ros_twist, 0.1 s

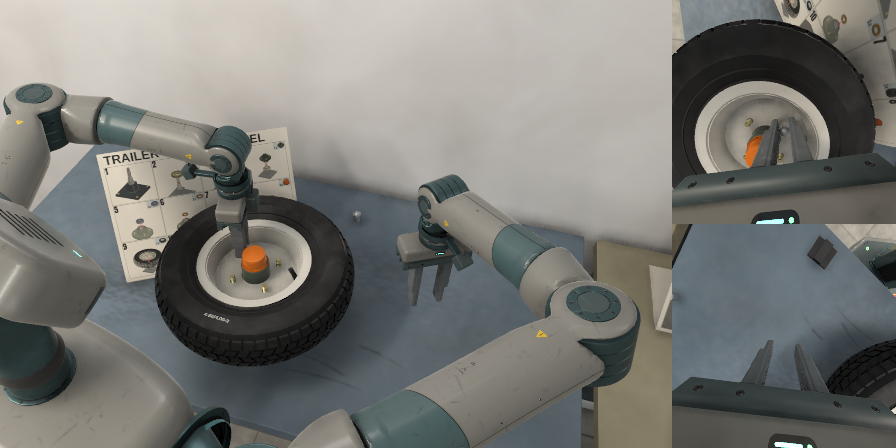R 635 -222 158, -1 0 -100, -67 75 0, 39. L 560 162 160, -1 1 -100, 91 42 0, 18. Base. Camera -66 -404 1086, 61 33 -72, 49 -87 1

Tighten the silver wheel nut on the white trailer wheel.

right_twist: {linear: {x: 0.000, y: 0.000, z: 0.000}, angular: {x: 0.00, y: 0.00, z: 0.00}}
right_gripper: {position: 0.039}
left_twist: {linear: {x: 0.011, y: -0.001, z: 0.000}, angular: {x: 0.00, y: 0.02, z: -1.66}}
left_gripper: {position: 0.000}
cmd_vel: {linear: {x: 0.000, y: 0.000}, angular: {z: 0.00}}
